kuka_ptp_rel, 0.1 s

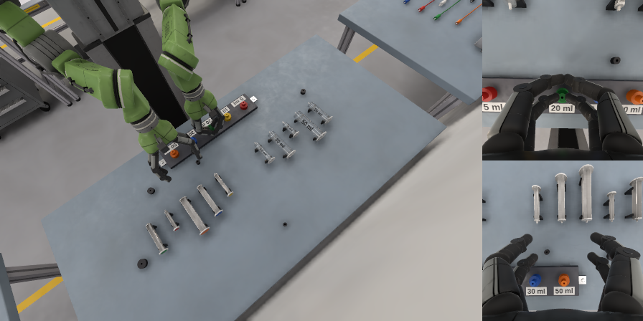R joints -17 -35 69 72 142 99 -104, 506 -99 99, 42 0 -91, 0 -100 0, 90, tips 18 -55 147, 18 51 147, -18 51 147, -18 -51 147. L joints -26 -37 74 62 141 105 -98, 442 50 50, 23 0 -97, 0 -100 0, 0, tips 18 7 142, 18 -4 141, -18 -12 145, -18 11 145. Torso joints 795. Base. Camera 820 -66 675, -33 18 -93, 61 79 -7

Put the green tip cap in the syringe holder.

R: PTP_REL {A1 0.02, A2 0.14, A3 -0.04, A4 -0.12, A5 0.02, A6 -0.01, A7 -0.01}
R: GRIP(93.9)
R: SET_thumb({thumb_x 0.0, thumb_y 1.5, thumb_z 0.0})
L: PTP_REL {A1 -1.34, A2 -2.17, A3 -1.31, A4 3.02, A5 -0.25, A6 -3.88, A7 3.40}
L: GRIP(8.9)
L: SET_thumb({thumb_x 0.0, thumb_y 5.0, thumb_z 1.7})
L: SET_index({index_x 0.0, index_y -6.3, index_z 2.3})
L: SET_middle({middle_x 0.0, middle_y -6.3, middle_z 2.8})
L: SET_ring({ring_x 0.0, ring_y 6.1, ring_z 3.1})
